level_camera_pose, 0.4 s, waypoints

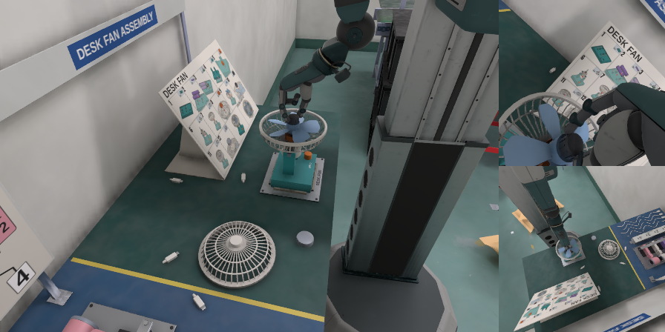R 98 406 701, -1 100 0, -95 -1 31, 2, tips 1 35 124, 31 59 125, 6 43 70. Base. Camera 608, -2 63 78, 100 4 0
R524602425499600500405499531002t500500500i500500500m500500500 B500500500

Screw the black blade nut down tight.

R524602425499600500405499531000t511506499i492492498
